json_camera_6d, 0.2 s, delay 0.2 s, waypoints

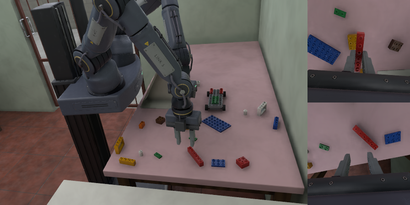R 111 137 897, 13 85 50, 92 8 -38, 38. L 129 20 1091, 14 86 50, -90 -11 43, 14. Base. Camera 1417, -14 -85 -50
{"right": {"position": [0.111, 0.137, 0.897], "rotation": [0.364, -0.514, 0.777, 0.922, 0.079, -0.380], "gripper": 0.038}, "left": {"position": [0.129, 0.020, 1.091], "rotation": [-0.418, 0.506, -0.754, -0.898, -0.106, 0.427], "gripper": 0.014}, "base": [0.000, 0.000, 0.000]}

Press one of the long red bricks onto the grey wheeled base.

{"right": {"position": [0.111, 0.136, 0.897], "rotation": [0.362, -0.513, 0.779, 0.922, 0.074, -0.380], "gripper": 0.038}, "left": {"position": [0.128, 0.020, 1.091], "rotation": [-0.417, 0.509, -0.753, -0.898, -0.104, 0.427], "gripper": 0.000}, "base": [0.001, 0.006, 0.173]}
